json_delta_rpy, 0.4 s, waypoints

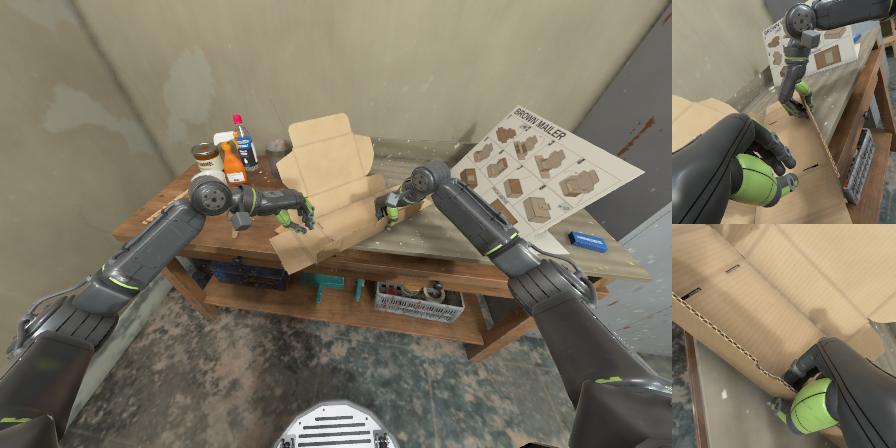R 588 -173 100, -10 -7 -99, 82 57 -12, 0, tips 15 38 123, 19 51 124, 5 51 124, -13 49 121, -27 50 110. L 504 56 185, 4 -37 -93, -54 77 -34, 4, tips 15 -37 124, 21 -56 125, 4 -56 125, -13 -57 121, -28 -59 109. Base. Head -2 44. Camera 105 -3 581, 72 -3 -70, -4 -100 0

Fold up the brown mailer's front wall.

{"right": {"position": {"x": 7.7, "y": 35.2, "z": -1.1}, "rotation": {"roll": -0.2, "pitch": 0.1, "yaw": 4.2}, "thumb": {"thumb_x": 1.3, "thumb_y": 26.9, "thumb_z": -13.0}, "index": {"index_x": 1.3, "index_y": -17.1, "index_z": -8.3}, "middle": {"middle_x": 0.2, "middle_y": -7.0, "middle_z": -3.7}, "ring": {"ring_x": 1.5, "ring_y": -5.9, "ring_z": -3.1}, "little": {"little_x": 0.1, "little_y": 0.0, "little_z": 0.0}}, "left": {"position": {"x": -8.8, "y": 29.4, "z": 0.4}, "rotation": {"roll": -0.1, "pitch": 0.0, "yaw": 4.3}, "thumb": {"thumb_x": 0.1, "thumb_y": 0.0, "thumb_z": 0.0}, "index": {"index_x": 0.1, "index_y": -0.5, "index_z": 0.1}, "middle": {"middle_x": 0.0, "middle_y": 0.1, "middle_z": 0.0}}, "base": {"forward": 3.6, "left": 6.9, "turn_left": -4.2}}
